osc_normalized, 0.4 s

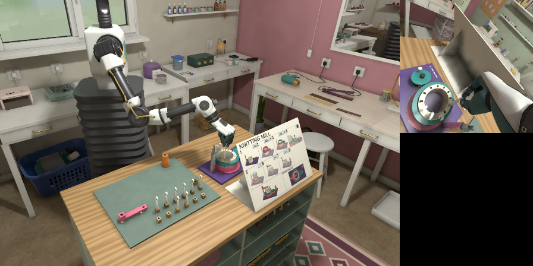R 526 -448 971, 3 -3 -100, 87 -50 4, 0, tips 16 38 124, 17 53 126, 7 46 63, -10 43 56, -22 42 51. Base. Camera 224 -1509 1672, 14 85 -51, 99 -15 2

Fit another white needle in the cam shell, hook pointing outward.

[-0.002, -0.009, -0.016, -0.002, -0.002, -0.014, 1.00, 0.000, 0.000, 0.000, 0.000, 0.000, 0.000, 0.000, 0.000, 0.000, 0.000, 0.000, 0.000, 0.000, 0.000, 0.000, 0.000, 0.000, 0.000]
